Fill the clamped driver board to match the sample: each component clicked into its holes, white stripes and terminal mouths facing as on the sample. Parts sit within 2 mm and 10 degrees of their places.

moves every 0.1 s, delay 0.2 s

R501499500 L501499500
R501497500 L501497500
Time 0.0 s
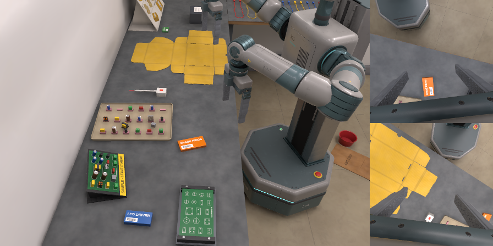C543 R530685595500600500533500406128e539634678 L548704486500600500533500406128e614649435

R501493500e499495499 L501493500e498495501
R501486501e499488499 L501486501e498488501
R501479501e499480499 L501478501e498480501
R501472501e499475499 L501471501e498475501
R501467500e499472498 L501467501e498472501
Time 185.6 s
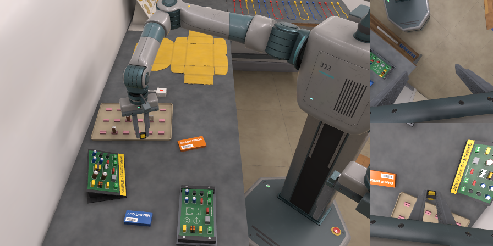C543 R462721468500600501404500472025e488634546 L588661335500600500573500432128e671605320

R548497430499464499500e485491432
R548497430499464499500e488492430
R548497430499463499500e492492425
R548497430499463500500
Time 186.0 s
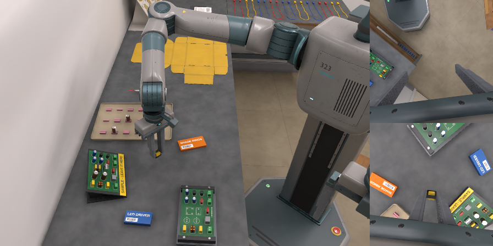C543 R479720442500600501427500431025e482630526 L588661335500600500573500432128e671605320

R548497430499463500500
R546501433499465500500
R543507438500467500500e507504428
R535519449500474500500e508510439
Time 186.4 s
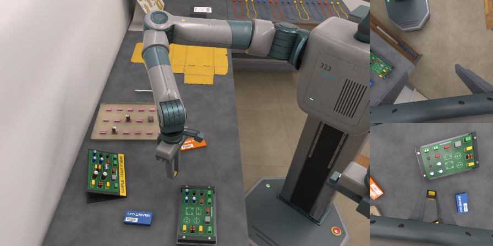C543 R494719418500600500462500407025e480628502 L588661335500600500573500432128e671605320

R526529462499480500500e508517451
R516537477499488500500e506521467
R509538488499493500500
R504533496
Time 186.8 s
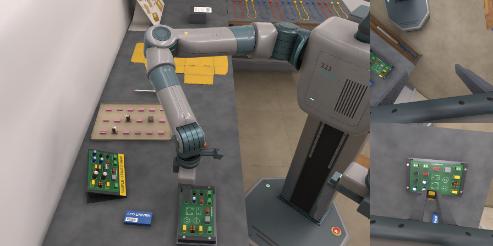C543 R504724403500600501489501401025e483630480 L588661335500600500573500432128e671605320

R502525499
R501516501
hold
hold
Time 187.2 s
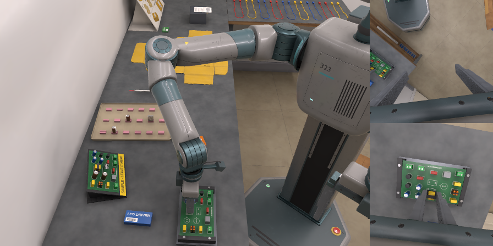C543 R507737399500600500495500400025e484637475 L588661335500600500573500432128e671605320

hold
R500499501
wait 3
R500499502
R499499502
hold
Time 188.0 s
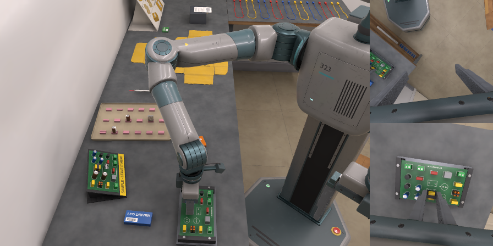C543 R507738400500600500495500400025e484638475 L588661335500600500573500432128e671605320

hold
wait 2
R501501501
R502502501
R502504501
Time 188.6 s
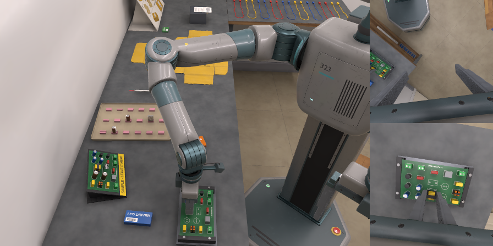C543 R506738400500600500495500400025e483638475 L588661335500600500573500432128e671605320

R501504501
hold
hold
hold
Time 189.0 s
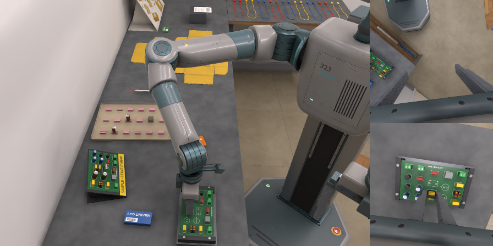C543 R507739400500600500495500400025e483639475 L588661335500600500573500432128e671605320

R500503501
R500505501
R500508501
R500510501
hold
R500509501
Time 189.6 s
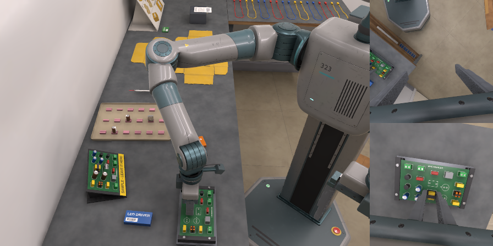C543 R506740400500600500495500400025e484639475 L589661335500600500573500432128e671605320

R500504501
R500499501
R500498501
hold
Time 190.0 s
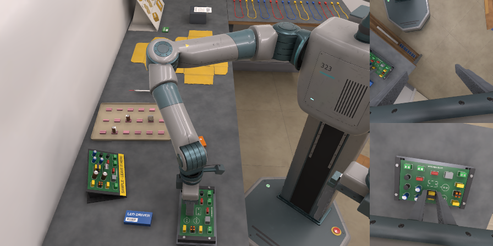C543 R506740400500600500495500400025e484639475 L588661335500600500573500432128e671606320

hold
hold
hold
hold
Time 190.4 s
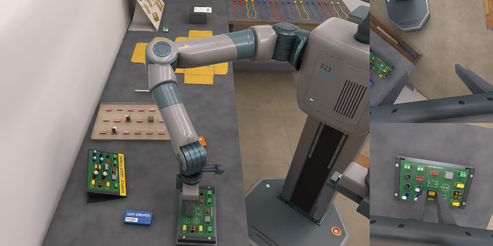C543 R506740400500600500495500400025e484639475 L588661335500600500573500432128e671605320

R500498501499500500510
R500498501499500500506
hold
hold
R501497501
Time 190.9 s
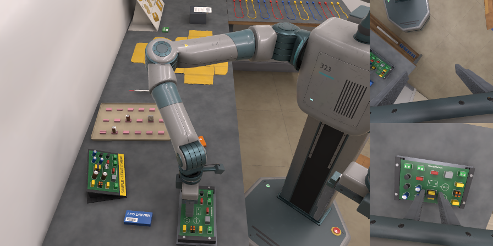C543 R506740400500600500495500400035e483639476 L588661335500600500573500432128e671605320

R501493501
R501488501
R501484501
R501475501
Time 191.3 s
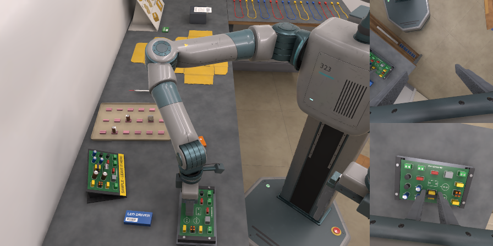C543 R506739400500600499495499400031e483639476 L588661335500600500573500432128e671605320

R501463501
R497454510500503500504e498474514
R491449526500510500500e496470529
R484459547501517499500
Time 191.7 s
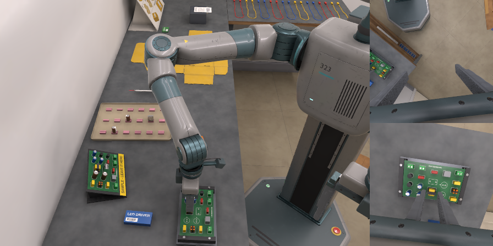C543 R506732400500600499495499400031e483635477 L588661335500600500573500432128e671605320

R478475564501524499500
R474491575501527499500
R472500580500529500500e498503581
R471503581500530500500
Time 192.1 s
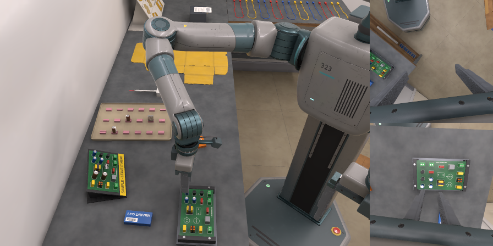C543 R503719409500600499483499401035e481627491 L588661335500600500573500432128e671605320

R472503581500530500500
R472503581501530500500
R472503581501530500500
R472503580501530500500
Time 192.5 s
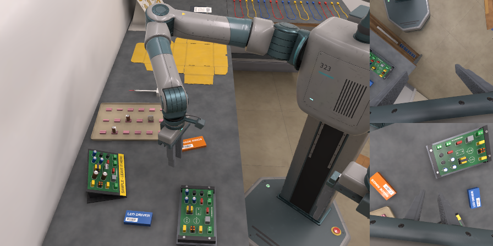C543 R492719438500600499448499414035e481629520 L588661335500600500573500432128e671605320

R472503581501530500500e530515577
R472503580501530500500e533516572
R472503580501530500500e537517567
R473503580501530500500
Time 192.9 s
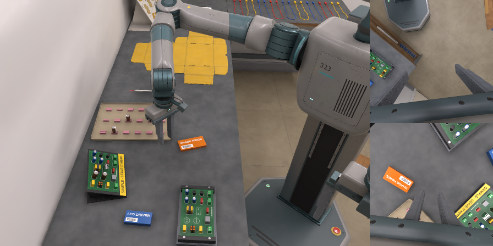C543 R483720464500600499422499437035e489634548 L588661335500600500573500432128e671605320

R472503581501530500500
R473505579501529500500
R474510575501528500500
R478521564501524501500
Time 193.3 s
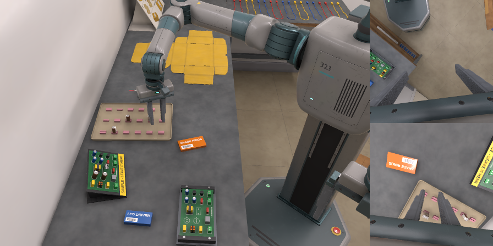C543 R473721491500600499406500467035e503640570 L588661335500600500573500432128e671605320

R484533549501518501500e519509518
R490540531501511501500e508507507
R495538516501506501500
R498528507
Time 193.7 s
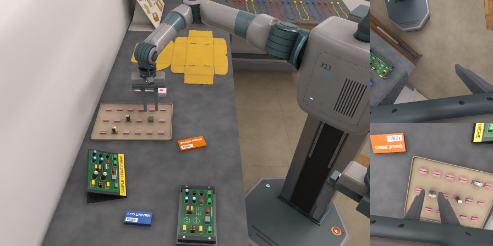C543 R466726511501600499400500493035e513645582 L588661335500600500573500432128e671605320

R500515503
R502506501
hold
hold
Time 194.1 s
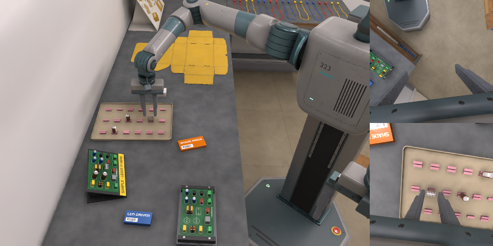C543 R464738517500600500400500500035e513646582 L588661335500600500573500432128e671605320

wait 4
R502498499
hold
hold
hold
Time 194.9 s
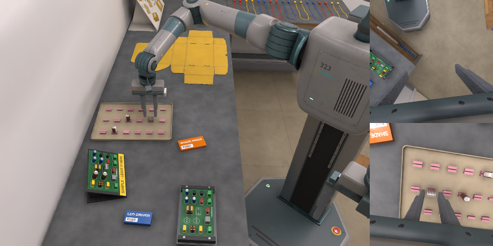C543 R464739517500600500400500500035e513646582 L588661335500600500573500432128e671605320

R501502500
R501506501499500499500
R501509501
R501510500
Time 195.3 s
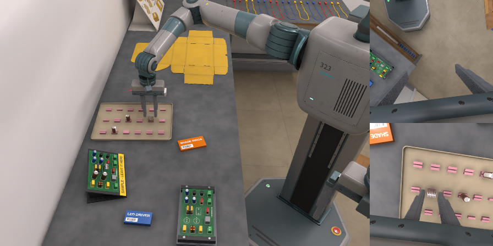C543 R464739517500600500400500500035e513646582 L588661335500600500573500432128e671605320

hold
R501503500500500500465
hold
hold
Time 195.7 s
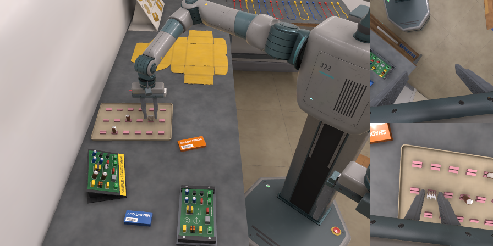C543 R464742517501600499400501500035e513646581 L588661335500600500573500432128e671605320

hold
R501497500
R501488500
R501475499
R502458498500499501500
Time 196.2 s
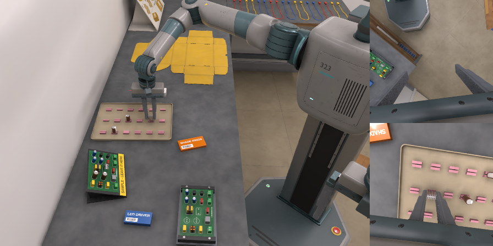C543 R464742517501600499400501500023e512646581 L588661335500600500573500432128e671605320

R505447493500497500500
R512445477500491500500
R520452458501484500500
R527468439501478500500
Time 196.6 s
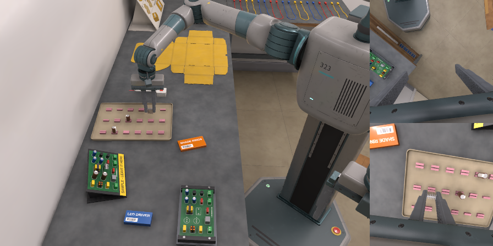C543 R464729516500600499400500498023e515646583 L588661335500600500573500432128e671605320

R531483428501474500500
R534493424500472499500
R535497423500471499500e457480444 Le498500500
R535497422499471499500e458477438
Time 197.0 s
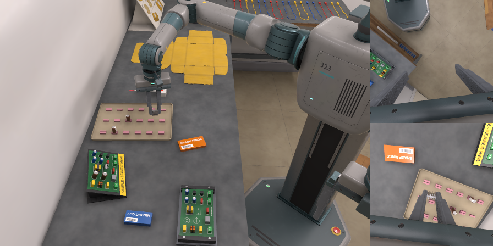C543 R472719496500600500403500474023e507642576 L588661335500600500573500432128e671605320

R535497422499471500500
R535497422499471500500
R535497422499471500500
R535497422499471500500
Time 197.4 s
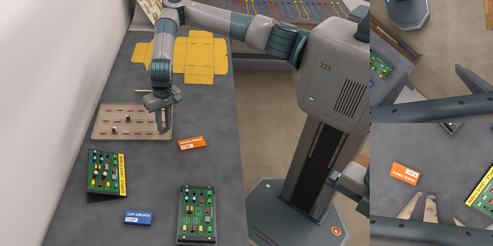C543 R483719471500600501417500444023e493636557 L588661335500600500573500432128e671605320

R536498422499471499500e477484413
R536498422499471499500
R535498423499471500500
R535497423499471500500
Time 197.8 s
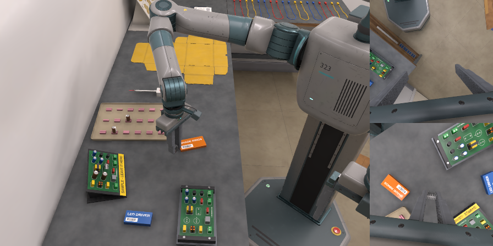C543 R493718448500600500437500423023e483630530 L588661335500600500573500432128e671605320

R534498423499471500500e501495410
R533503426499472500500
R531510432499474500500
R525521446499479500500
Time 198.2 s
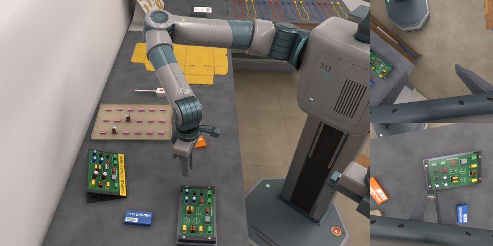C543 R505718419500600501469501405023e480627501 L588661335500600500573500432128e671605320

R519531461499485500500
R511537476499491500500
R506538488
R502532496499498500500e503517487
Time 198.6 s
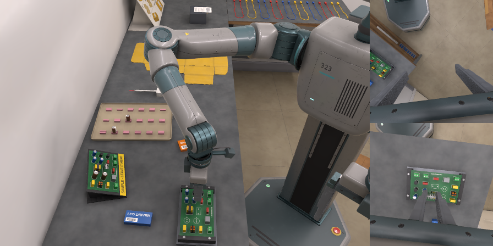C543 R513724403501600501491501400023e483630478 L588661335500600500573500432128e671605320

R501524500e502513492
R500513501
R501506501
R500502501
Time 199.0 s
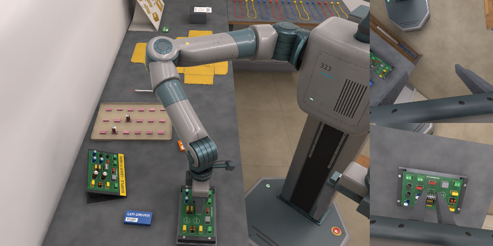C543 R514736399501600500495500400023e484636473 L588661335500600500573500432128e671605320

hold
hold
hold
hold
hold
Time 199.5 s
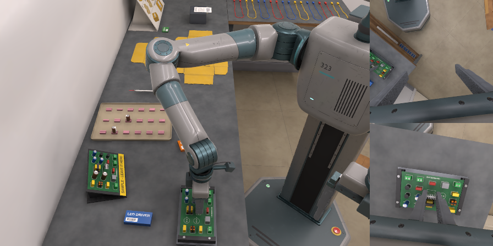C543 R514737399501600500495500400023e484637473 L588661335500600500573500432128e671605320

R500499502
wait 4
R500500501
R500502501
R500503501
R501504501
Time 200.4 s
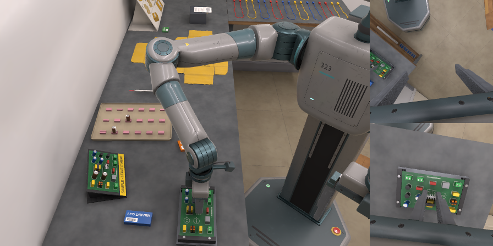C543 R514737400501600500495500400023e484637473 L588661335500600500573500432128e671605320

R501503500
hold
hold
hold
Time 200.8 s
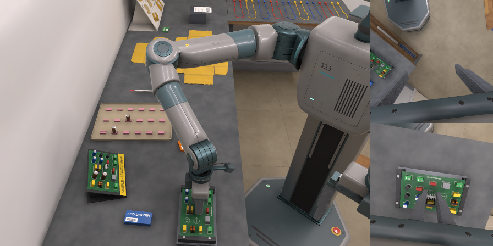C543 R514738400501600500495500400023e484638473 L588661335500600500573500432128e671605320

R501502501
R501505501
R500507501
R500509501
hold
R500508501
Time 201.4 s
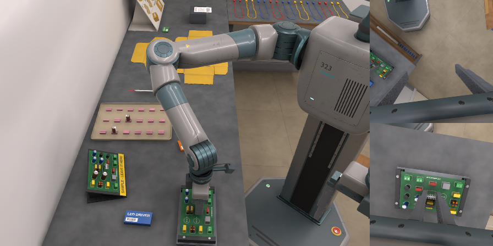C543 R514739399500600500495500400023e484638472 L588661335500600500573500432128e671605320

R501503501
R501498501
R501497501
hold
hold
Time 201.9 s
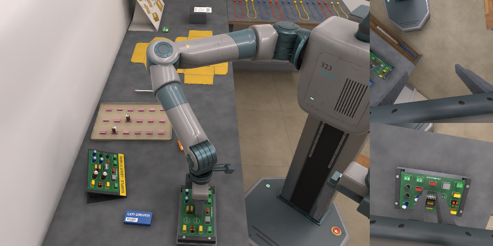C543 R514739400500600500495500400023e484639472 L588662335500600500573500432128e671605320

hold
hold
hold
R501497501500500500510
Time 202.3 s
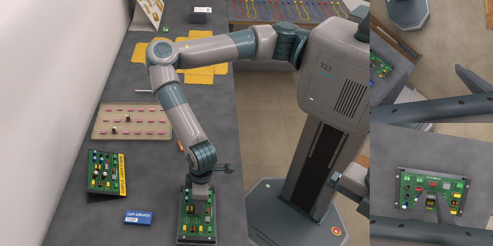C543 R514739400500600500495500400023e484638473 L588661335500600500573500432128e671605320

R501497501500500500505
hold
R500499501
R500494501
R500485501
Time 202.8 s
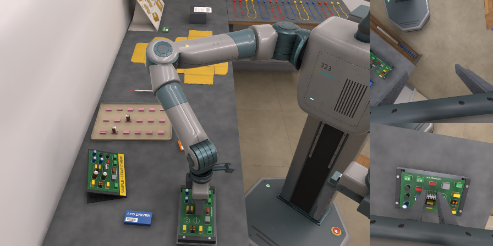C543 R514738400500600500495500400028e484638473 L588661335500600500573500432128e671605320

R500473501
R500461501
R495453507500501501500
R485449519500504501500e496469526
